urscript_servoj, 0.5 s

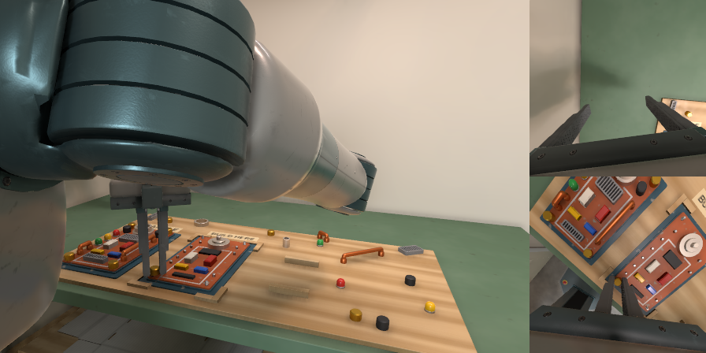R joints 70 24 -75 130 -100 107 75, 417 -63 36, 0 0 -100, 46 -89 0, 17. L joints 93 23 -89 46 -90 92 -152, 804 275 112, 0 0 -100, 8 -100 0, 128. Torso joints 663. Base. Camera -135 -332 328, 97 13 -20, 14 -99 3
servoj([1.2146, 0.4203, -1.3067, 2.2773, -1.7515, 1.8648, 1.3112]) # right
rq_move(222) # right
servoj([1.6165, 0.4040, -1.5609, 0.8085, -1.5628, 1.6140, -2.6528]) # left
rq_move(0) # left
set_torso([0.663])
set_base([0.000, 0.000, 0.0000])

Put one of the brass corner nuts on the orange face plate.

servoj([1.2077, 0.4206, -1.2991, 2.2729, -1.7572, 1.8668, 2.5192]) # right
rq_move(255) # right
servoj([1.6171, 0.4024, -1.5608, 0.8048, -1.5626, 1.6147, -2.6549]) # left
